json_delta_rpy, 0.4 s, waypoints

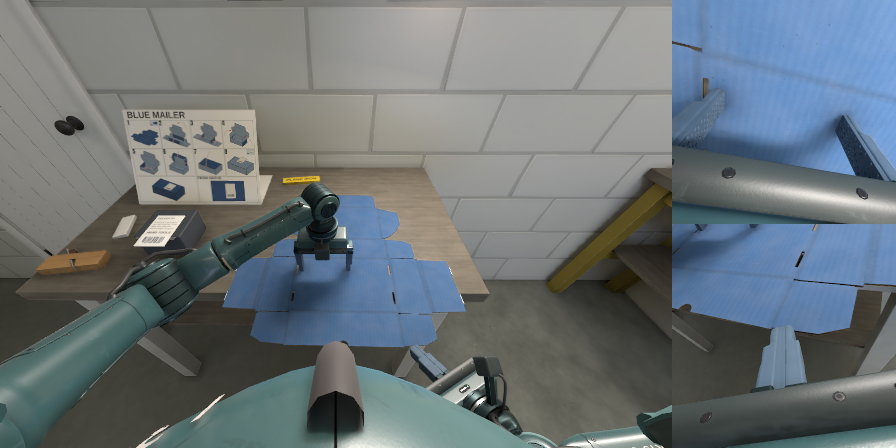R 278 -160 850, 79 38 -49, 44 -90 0, 0. L 487 28 856, 0 -1 -100, 0 -100 1, 108. Base. Head 0 43. Camera 112 0 1351, 73 0 -68, 0 -100 0

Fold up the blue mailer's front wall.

{"right": {"position": {"x": 16.5, "y": 37.8, "z": -28.9}, "rotation": {"roll": 0.7, "pitch": -2.3, "yaw": 4.4}}, "left": {"position": {"x": 0.0, "y": 1.5, "z": -15.2}, "rotation": {"roll": 0.1, "pitch": 0.4, "yaw": 0.1}, "grip": 1.00}, "base": {"forward": 0.1, "left": -0.1, "turn_left": 0.0}, "head": {"pan": 0.1, "tilt": 0.0}}
